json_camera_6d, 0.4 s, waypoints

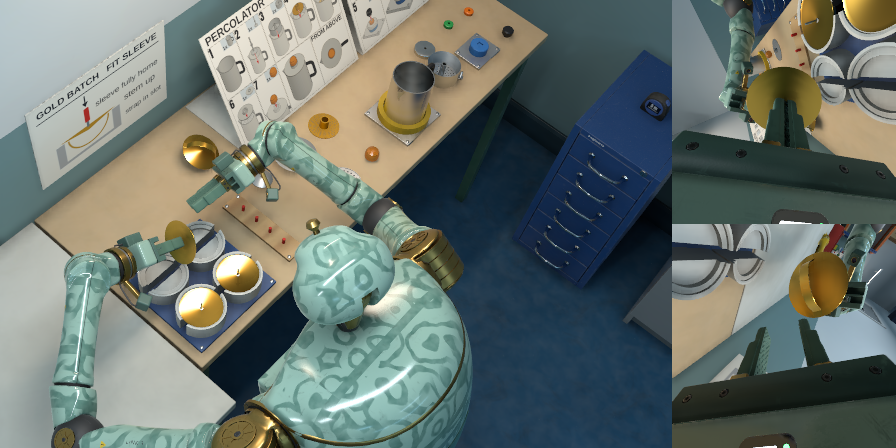R -282 -41 1879, -77 63 -15, 35 21 -91, 36. L -314 39 1821, 63 -26 73, -68 28 68, 2. Base. Camera 2559, 13 -53 -84
{"right": {"position": [-0.282, -0.041, 1.879], "rotation": [0.540, 0.751, 0.380, 0.350, 0.211, -0.913], "gripper": 0.036}, "left": {"position": [-0.314, 0.039, 1.821], "rotation": [0.382, 0.924, 0.006, -0.679, 0.276, 0.680], "gripper": 0.002}, "base": [0.000, 0.000, 0.000]}

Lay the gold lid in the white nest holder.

{"right": {"position": [-0.283, -0.094, 1.932], "rotation": [0.722, 0.567, 0.396, 0.120, 0.462, -0.879], "gripper": 0.036}, "left": {"position": [-0.300, 0.028, 1.853], "rotation": [0.105, 0.987, -0.119, -0.870, 0.149, 0.470], "gripper": 0.000}, "base": [0.000, 0.000, 0.000]}
